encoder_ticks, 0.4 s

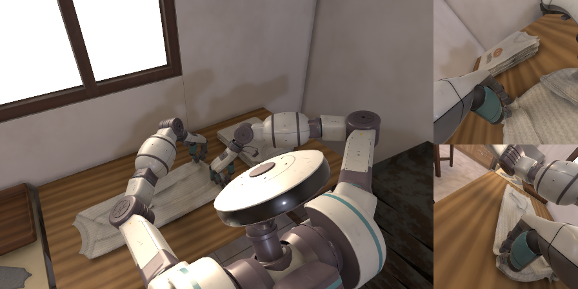R joints 139 61 -109 111 116 -50 -41, 672 -192 36, 0 -1 -100, 17 98 -1, 0, tips 21 41 153, 31 59 154, 5 60 154. L joints 111 6 -64 59 84 -71 -34, 885 -189 38, 0 -1 -100, -17 98 -1, 1, tips 22 -45 153, 32 -67 155, 6 -66 154. Torso joints 279. Base. Camera -186 318 962, 71 -40 -58, -52 -86 -3
3626,2740,809,3311,3367,1475,1578,0,21,41,153,31,59,154,5,60,154,3314,2112,1325,2722,3007,1240,1660,1,22,-45,153,32,-67,155,6,-66,154,279,0,0,2048

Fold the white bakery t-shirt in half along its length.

3650,2722,823,3318,3363,1450,1617,0,26,75,140,28,40,144,7,50,148,3332,2130,1329,2738,3031,1219,1663,0,25,-78,139,29,-46,145,7,-56,149,281,0,0,2048
